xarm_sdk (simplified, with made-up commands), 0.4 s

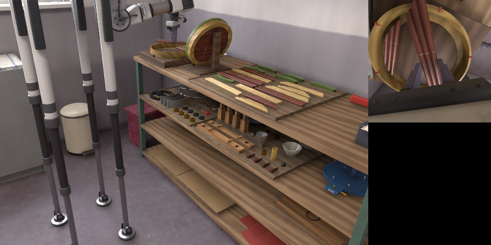R 747 287 957, 0 0 -100, -85 -53 0, 38. Base. Camera -392 -1409 1365, 53 73 -44, 81 -58 2
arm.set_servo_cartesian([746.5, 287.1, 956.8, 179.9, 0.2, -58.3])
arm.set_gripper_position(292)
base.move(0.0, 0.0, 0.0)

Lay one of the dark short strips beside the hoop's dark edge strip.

arm.set_servo_cartesian([801.8, 311.2, 951.2, 180.1, 0.3, -86.9])
arm.set_gripper_position(222)
base.move(0.1, -0.1, 0.0)
